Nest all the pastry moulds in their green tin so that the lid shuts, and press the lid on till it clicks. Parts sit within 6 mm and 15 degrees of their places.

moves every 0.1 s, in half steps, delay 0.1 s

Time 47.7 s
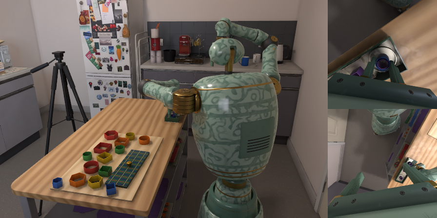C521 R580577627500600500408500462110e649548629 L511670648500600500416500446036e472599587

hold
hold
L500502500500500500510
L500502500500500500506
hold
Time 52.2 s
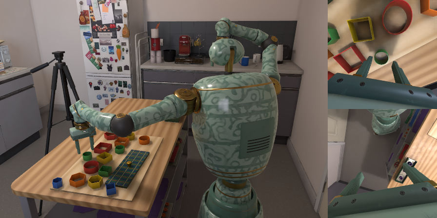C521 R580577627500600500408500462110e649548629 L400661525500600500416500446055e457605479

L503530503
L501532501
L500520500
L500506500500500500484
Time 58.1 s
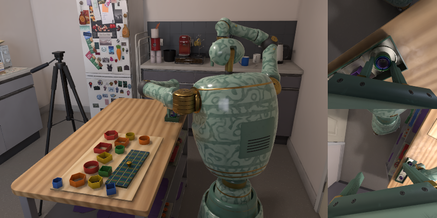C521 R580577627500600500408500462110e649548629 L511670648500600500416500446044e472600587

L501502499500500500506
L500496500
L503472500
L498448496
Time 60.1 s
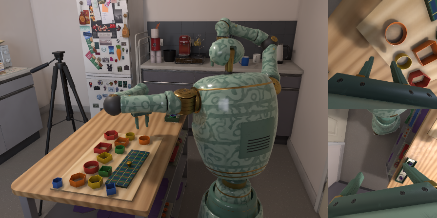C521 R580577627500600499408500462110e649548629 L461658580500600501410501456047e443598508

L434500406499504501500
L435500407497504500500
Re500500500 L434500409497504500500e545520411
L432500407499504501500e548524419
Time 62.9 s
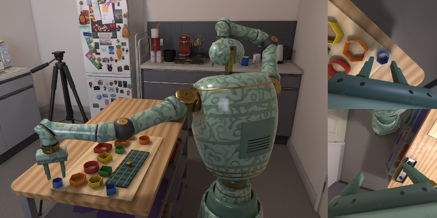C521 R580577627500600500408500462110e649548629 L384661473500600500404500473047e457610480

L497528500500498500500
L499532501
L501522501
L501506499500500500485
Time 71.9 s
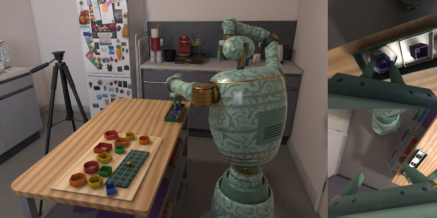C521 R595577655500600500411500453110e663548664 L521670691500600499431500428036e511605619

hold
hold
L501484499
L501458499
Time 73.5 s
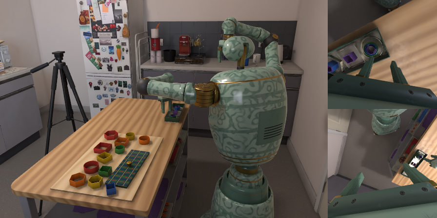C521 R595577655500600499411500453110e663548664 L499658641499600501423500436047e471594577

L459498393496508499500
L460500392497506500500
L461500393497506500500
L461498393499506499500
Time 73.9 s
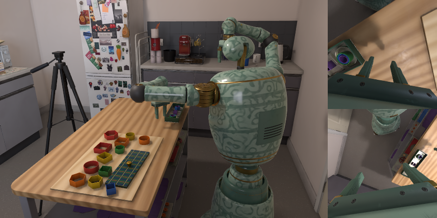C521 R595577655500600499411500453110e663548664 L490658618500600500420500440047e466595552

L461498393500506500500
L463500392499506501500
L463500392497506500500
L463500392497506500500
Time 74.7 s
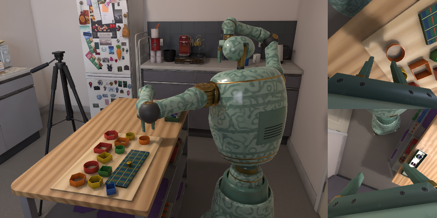C521 R595577655500600499411500453110e663548664 L473657572500600501414501448047e482601501

L464502390499506501500e579520426
L467502390499506501500e579520439
L467502390497506500500e572522452
L467502390497506500500
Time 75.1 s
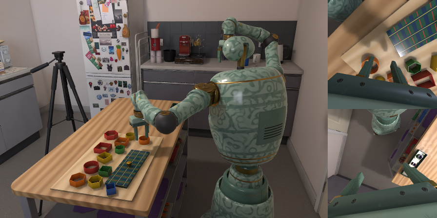C521 R595577655500600499411500453110e663548664 L466658548500600501412500452047e499605485

L467502390500506500500
L468502388499506501500e557524476
L468502388499506501500e547526483
L468504388497506500500e538520488
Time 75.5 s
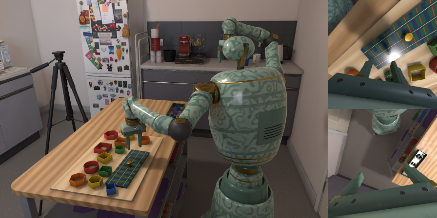C521 R595577655500600500411500453110e663548664 L458658524500600501410500456047e513610478

L470504387497508500500e529524494
L471504388499508501500e520526499
L471504388499506501500e510518501
L470504387497506500500e499516504
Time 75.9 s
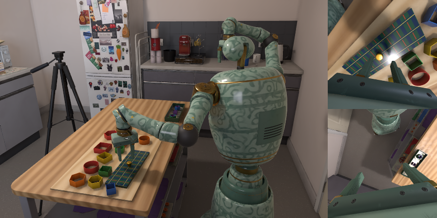C521 R595577655500600500411500453110e663548664 L452659501500600501408501461047e520616476

L470504387497506500500e489518509
L470504387499506501500e484518512
L474504394499506501500e474514514
L478506405496506502500
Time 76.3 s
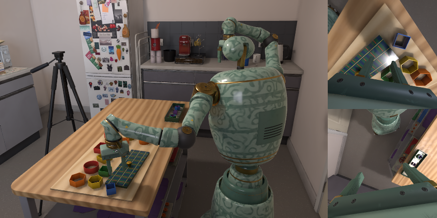C521 R595577655500600500411500453110e663548664 L445659477500600502406501466047e518619478

L482506427496506502500
L487504451
L494502471497502500500
hold
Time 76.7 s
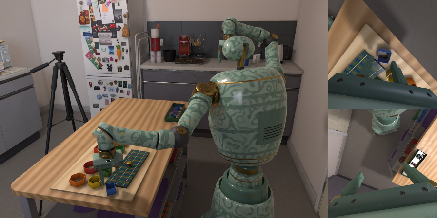C521 R595577655500600500411500453110e663548664 L442661463500600501405501469047e512620481

hold
hold
hold
hold
L500510500500498500500
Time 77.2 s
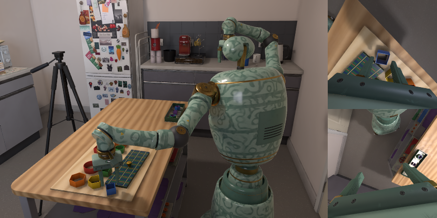C521 R595577655500600500411500453110e663548664 L442661462500600500405500469047e511620481

L500522500501496501500
L500530500
L501532501
L500520500
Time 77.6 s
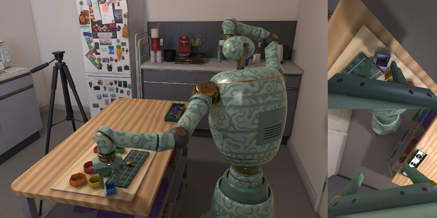C521 R595577655500600500411500453110e663548664 L442665462500600501405500468047e511622482

L500506500500500500485
L500502500
hold
hold
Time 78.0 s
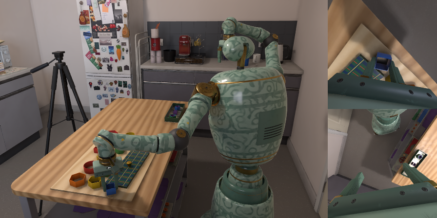C521 R595577655500600500411500453110e663548664 L442668462500600500405500468036e511623482

hold
L500500500500500500495
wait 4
L501502501e499510504
Le499510504
hold
hold
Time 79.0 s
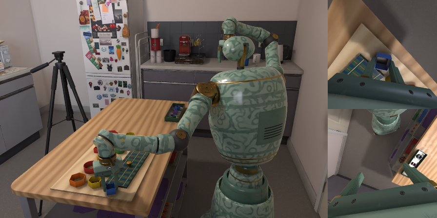C521 R595577655500600500411500453110e663548664 L442668462500600500405500468036e511624483

L500468500
L502438504500498500500
L507448525500494500500
L513474552500488500500
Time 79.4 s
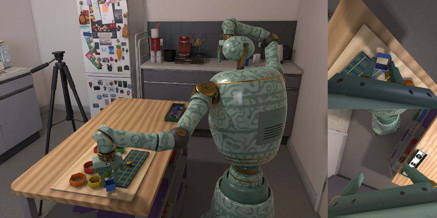C521 R595577655500600500411500453110e663548664 L442661463500600500406500467036e512621481

L519488578500486500500
L524492596501486499500e529492486
L527494605504486498500e521488489
L527496608504486498500e514484491
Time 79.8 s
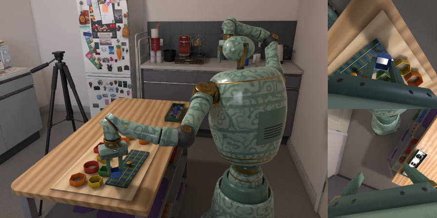C521 R595577655500600500411500454110e663548664 L445657478499600499409499458036e518618478

L529496606501486499500e507478493
L529496606501486499500e500476494
L529496606504486498500e491476498
L527496605504486498500e478478504
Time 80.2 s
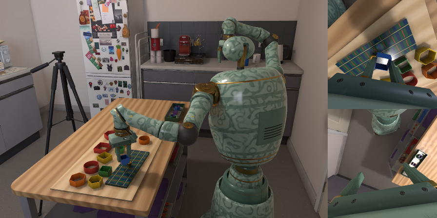C521 R595578655500600500411500454110e663548664 L451657502499600499414499449036e519613476

L528498603501486499500e473478506
L530498605501488499500e462474512
L530496605501488499500e457474515
L530496605503486500500e449476521
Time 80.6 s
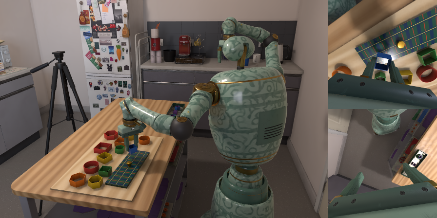C521 R595577655500600500411500453110e663548664 L458656524500600499420499440036e514608477

L531498606503486500500e443476527
L533498604501486499500e437478535
L533498604501486499500e432484546
L533496604501486501500e429482555
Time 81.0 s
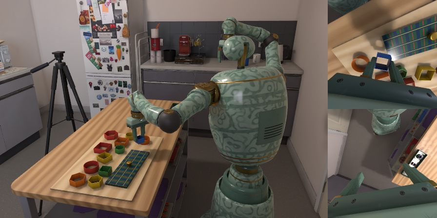C521 R595577655500600500411500453110e663548664 L465656550500600499427500431036e497601486

L535498601501486501500e429484565
L535498601503486500500e429490573
L535498601501486499500e431494580
L535498601501486499500e436496590
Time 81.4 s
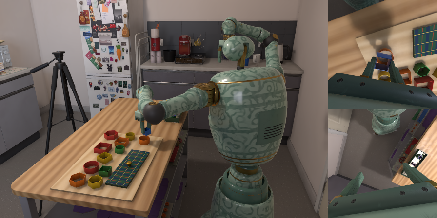C521 R595577655500600500411500453110e663548664 L472656569500600499434499425036e485599497

L538500601503486500500
L540500600503486500500
L540498600501488501500
L540498600500488500500
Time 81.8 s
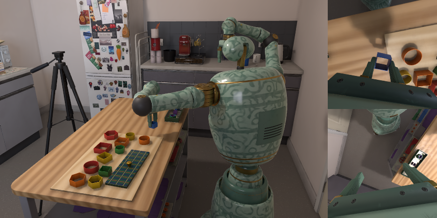C521 R595577655500600500411500453110e663548664 L481656591500600500443500418036e472598519

L541500601501486499500
L542500600503486500500e487492614
L541500598501486501500
L541500598501486501500
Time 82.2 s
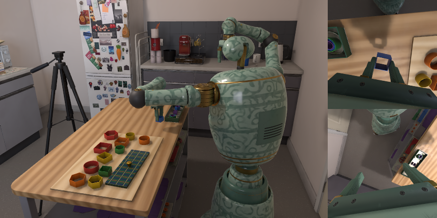C521 R595577655500600500411500453110e663548664 L490657613500600499451499413036e466598544

L542502600503486500500
L544500601503486500500
L544500598503486500500
L544500598503486500500
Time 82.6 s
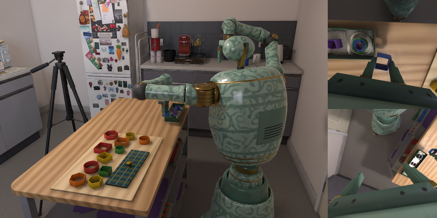C521 R595577655500600500411500453110e663548664 L500657635500600499461499408036e469597569

L544502598501486501500
L544504598503486503500
L539504588504486501500
L533502575503488500500
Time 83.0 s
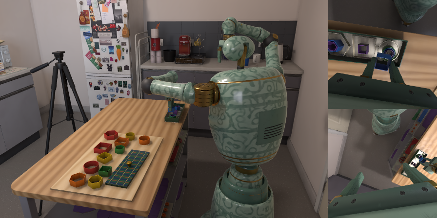C521 R595577655500600500411500453110e663548664 L510658656500600499471499404036e478597590

L523502553503490500500
L515502532501494501500
L505500515
L500498506501498501500
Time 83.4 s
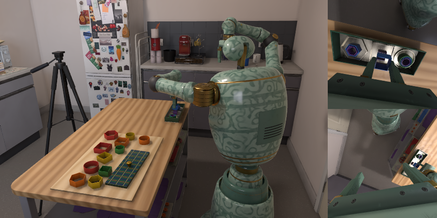C521 R595577656500600500411500453110e663548664 L516659668500600499478499402036e486597601

hold
hold
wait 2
L499498499
hold
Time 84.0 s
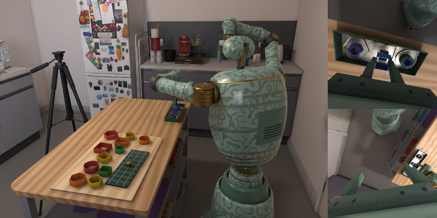C521 R595577655500600500411500453110e663548664 L516659668500600500479500402036e487597601

hold
hold
L500508497500502500500
L500518494500504500500
L501526496
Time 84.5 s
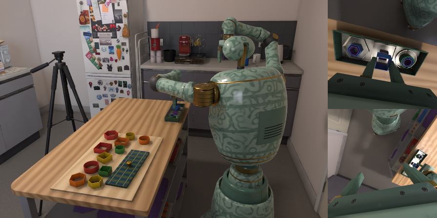C521 R595577655500600500411500453110e663548664 L515660668500600500478500402036e486598601

L500528497
L500534500
L500536500
L501528499
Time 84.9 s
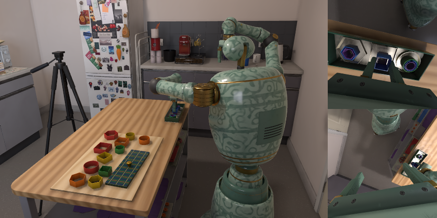C521 R595577655500600500411500453110e663548664 L515666668500600499477499403036e487601601

L500514500
hold
hold
hold
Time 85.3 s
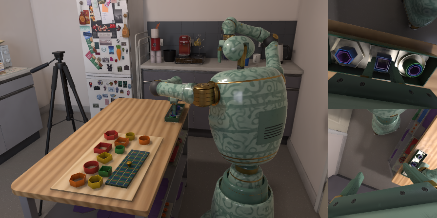C521 R595577655500600500411500453110e663548664 L515670668500600500477500403036e487604601

L501500499500500500510
L501500499500500500506
hold
hold
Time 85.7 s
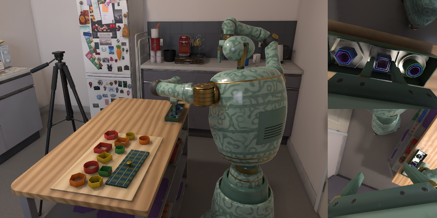C521 R595577655500600500411500453110e663548664 L516670668500600500477500403042e487604601

L499484499
L500458500
L495448488
L485460463
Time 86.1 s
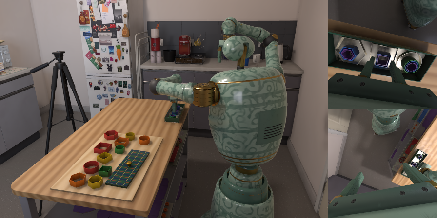C521 R595577656500600500411500453110e663548664 L515663667500600500477500403042e486600600

L471476439500500500513
L461484417
L455488406499498499500
L455492403
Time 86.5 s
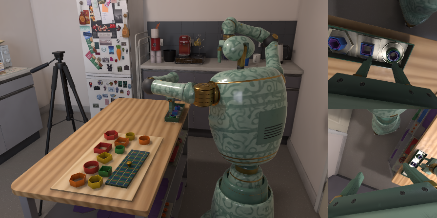C521 R595577656500600499411500453110e663548664 L508660653500600501477500403055e478597590

L455496401
L455498401
L455498401
L453496402500498500500
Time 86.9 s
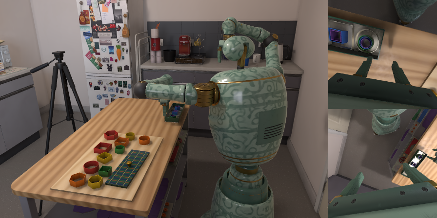C521 R595577655500600499411500453110e663548664 L498659632500600501478501403055e469596568

L453498402
L453498402
L455498401497500500500
L453500402
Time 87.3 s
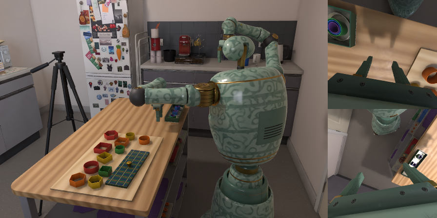C521 R595577655500600499411500453110e663548664 L488658611500600501479501402055e466597544

L453500402497498500500
L453500402
L453500402
L453500402
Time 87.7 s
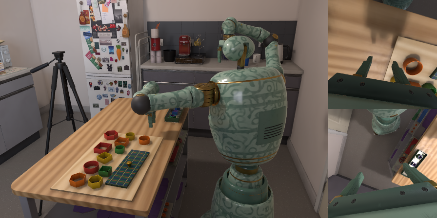C521 R595577655500600499411500453110e663548664 L477658590500600501479501402055e472598520

L453500402e552510412
L453500402
L453500402500498500500
L453502402
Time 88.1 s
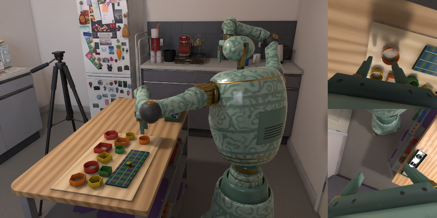C521 R595577655500600499411500453110e663548664 L467658569500600501479501402055e483600500

L452502404e554512449
L452502404497498500500e551514455
L453502402e546512463
L453502402e544516469
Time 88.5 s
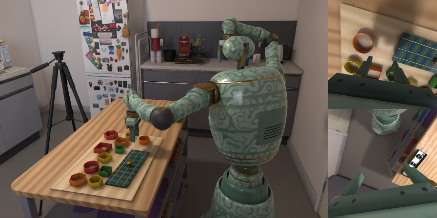C521 R595577655500600499411500453110e663548664 L456658548501600501481501402055e496602487

L452502404e533516478
L452504404499498501500e529514483
L454504405e521514489
L454504405e514516494
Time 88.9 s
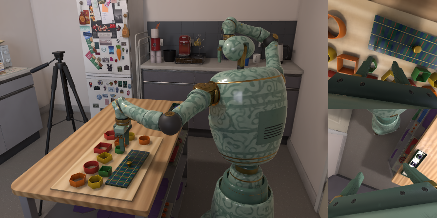C521 R595578655500600500411500453110e663548664 L446659527501600500482501402055e504605482

L452504404e508512497
L452504401e497512503
L455504409499498501500e495514506
L459506420e489510509
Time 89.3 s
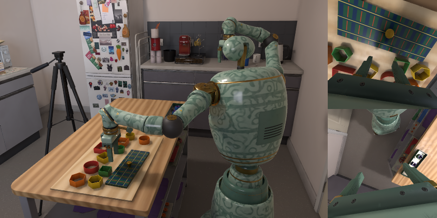C521 R595577655500600500411500453110e663548664 L436660506501600501482501402055e505609482

L468506437e486506509
L478504459e486508509
L487500478
hold
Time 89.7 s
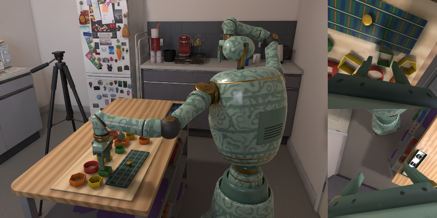C521 R595577655500600500411500453110e663548664 L430661494500600501482501402055e503611483

hold
L500500500
hold
L499504499
